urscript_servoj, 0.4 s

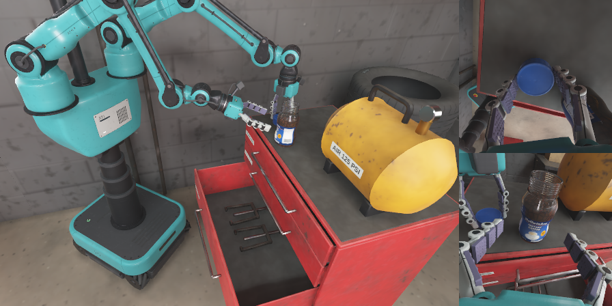R joints -29 59 158 -1 22 1, 702 190 524, 81 44 -37, 48 -88 0, 109. L joints 13 65 122 0 90 63, 714 334 464, -1 0 -100, 97 -25 0, 64. Torso joints 264. Camera 991 -655 1033, -37 71 -60, 88 47 2
servoj([-0.5032, 1.0322, 2.7605, -0.0143, 0.3793, 0.0145]) # right
rq_move(15) # right
servoj([0.2235, 1.1331, 2.1224, 0.0012, 1.5725, 1.0949]) # left
rq_move(114) # left
set_torso([0.264])

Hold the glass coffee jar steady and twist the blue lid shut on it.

servoj([0.2159, 0.9656, 1.9167, 0.0002, 1.5687, 1.4464]) # left
rq_move(135) # left
